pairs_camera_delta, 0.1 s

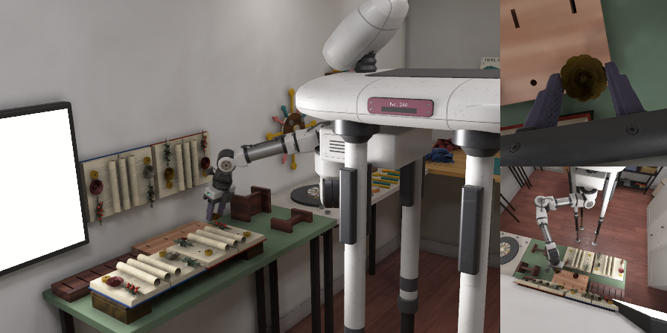R -127 173 1903, -22 86 45, 65 -22 73, 46. Base. Camera 723, -5 -97 -25

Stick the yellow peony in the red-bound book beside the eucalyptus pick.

position x=-4 y=-33 z=-29 rotation rx=-0.1 ry=+0.1 rz=-0.1 grip=-3 | base forward=+0 left=+0 turn_left=+0.0
